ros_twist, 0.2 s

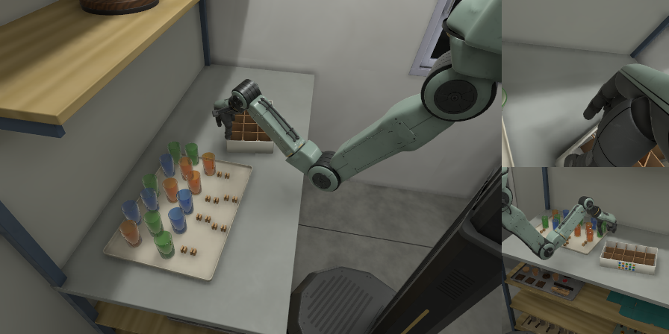R 720 70 118, 9 1 -100, 94 -34 8, 36, tips 19 18 148, 20 94 150, 8 52 90, -13 48 80. Base. Camera -2 673 817, 50 -52 -69, -72 -70 1

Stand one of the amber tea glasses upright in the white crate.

twist: {linear: {x: -0.081, y: 0.215, z: -0.004}, angular: {x: -0.05, y: 0.11, z: 0.53}}
gripper: {position: 0.037}
thumb: {thumb_x: 0.000, thumb_y: 0.000, thumb_z: 0.000}
index: {index_x: 0.000, index_y: 0.000, index_z: 0.000}
middle: {middle_x: 0.000, middle_y: 0.000, middle_z: 0.000}
ring: {ring_x: 0.000, ring_y: 0.000, ring_z: 0.000}
cmd_vel: {linear: {x: 0.000, y: 0.000}, angular: {z: 0.00}}
